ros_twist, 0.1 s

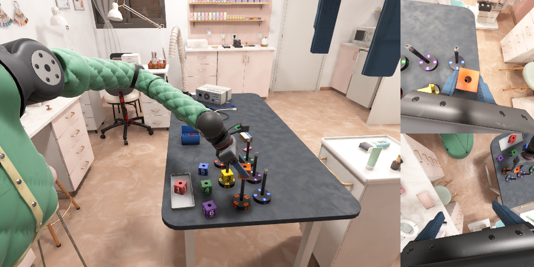R 641 19 607, 0 0 -100, 0 100 0, 110. L 620 410 156, 60 -6 -80, -9 -100 0, 40. Camera 509 -239 642, -6 88 -47, 100 6 -1

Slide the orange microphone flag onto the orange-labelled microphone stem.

right_twist: {linear: {x: 0.002, y: 0.004, z: -0.001}, angular: {x: 0.00, y: 0.00, z: 0.00}}
right_gripper: {position: 0.110}
left_twist: {linear: {x: 0.004, y: 0.002, z: -0.096}, angular: {x: 0.00, y: 0.00, z: 0.00}}
left_gripper: {position: 0.025}
